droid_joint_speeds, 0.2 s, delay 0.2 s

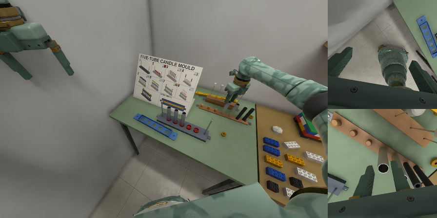R joints 75 58 -71 64 113 -105 32, 525 -500 929, -2 -1 -100, 10 -99 0, 33. L joints 123 41 -97 80 155 -131 87, 523 272 1201, 0 1 -100, 0 -100 -1, 110. Torso joints 344. Base. Camera 141 -16 1379, 66 -14 -74, -21 -98 0

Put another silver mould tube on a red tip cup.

[-0.03, -0.01, 0.00, -0.03, -0.02, 0.04, -0.03, 0.70, 0.00, 0.00, 0.00, 0.00, 0.00, 0.00, 0.00, 0.00, 0.000, 0.000, 0.000, 0.00]
